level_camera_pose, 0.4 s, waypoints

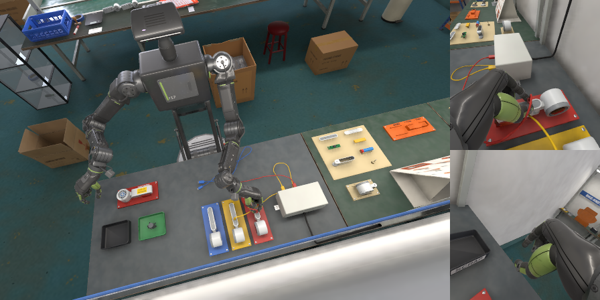R -663 876 262, -14 92 -37, -67 -36 -65, 16, tips 15 25 124, 15 69 125, 6 43 74, -10 40 66, -22 40 59. L 72 964 220, 16 80 -57, -96 0 -28, 0, tips 16 -37 124, 16 -58 125, 7 -45 63, -10 -43 56, -22 -42 51. Base. Camera 1043, -6 87 49, 100 7 0
R334719315486592463433464435016t500500500i500500500m500500500r500500500l500500500 L518741305516580443404500472000t500500500i500500500m500500500r500500500l500500500 B500500500

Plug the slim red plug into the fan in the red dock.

R334719316486592463433463435016m500500499 L518741305516581443404499472000t503475489i505525489m500501501r500500501l501501501
